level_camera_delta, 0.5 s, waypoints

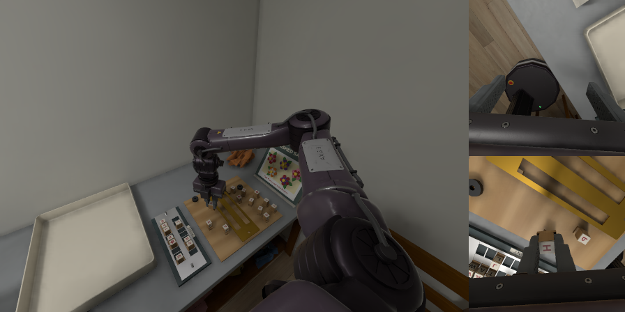R -89 551 457, 0 100 0, 95 0 -31, 19. L -469 368 -31, 0 100 0, -1 0 100, 110. Base. Camera 661, 0 57 82, 100 0 0

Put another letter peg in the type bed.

R485501484499487499481 L498501502500500500500
